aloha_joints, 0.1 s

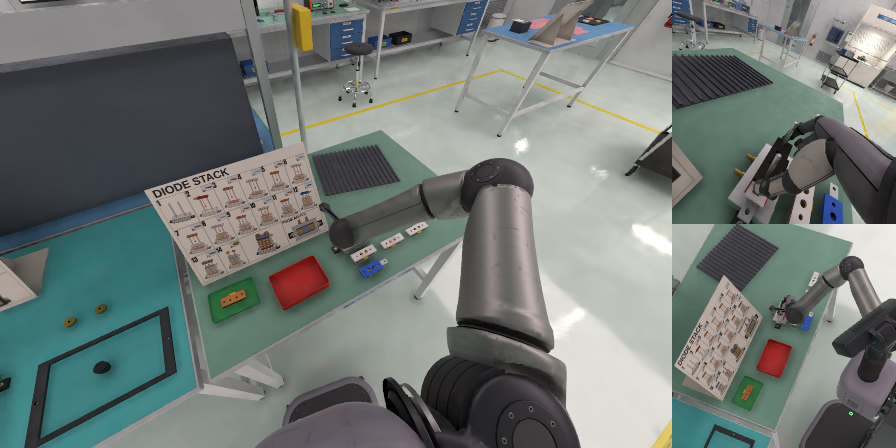R joints 107 40 40 110 47 74 -6, 528 -214 83, 46 10 -88, 21 -98 -1, 42, tips 13 1 105, 13 74 106, 6 37 53, -9 36 47. Torso joints 806. Base. Head -18 52. Camera 122 -25 672, 58 -19 -79, -31 -95 0
[1.873, 0.692, 0.690, 1.916, 0.816, 1.284, -0.105, 0.52, 0.013, 0.001, 0.105, 0.013, 0.074, 0.106, 0.006, 0.037, 0.053, -0.009, 0.036, 0.047, 0.806, 0.000, 0.000, 0.000, -0.315, 0.908]

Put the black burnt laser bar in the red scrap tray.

[1.892, 0.698, 0.693, 1.928, 0.829, 1.291, -0.115, 0.33, 0.013, 0.019, 0.105, 0.014, 0.057, 0.105, 0.006, 0.037, 0.054, -0.009, 0.035, 0.048, 0.806, 0.000, 0.000, 0.000, -0.314, 0.905]
